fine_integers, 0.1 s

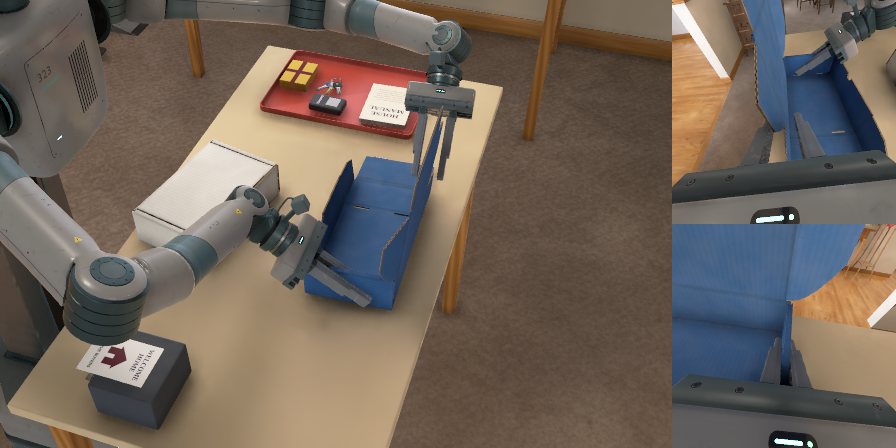R 727 -122 26, 83 1 -56, 1 -100 0, 9. L 775 140 108, 6 -80 -60, -100 -8 0, 36. Base. Camera 967 -1016 1106, -22 68 -70, 95 30 -1
72668,-12152,2577,-27686,-147,-14779,906,77513,14036,10821,17345,-16084,8719,3642,0,0,0

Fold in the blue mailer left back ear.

72622,-12208,2373,-27554,-145,-14989,1,75915,16354,5560,17003,-16581,8305,3642,-3,3,-1
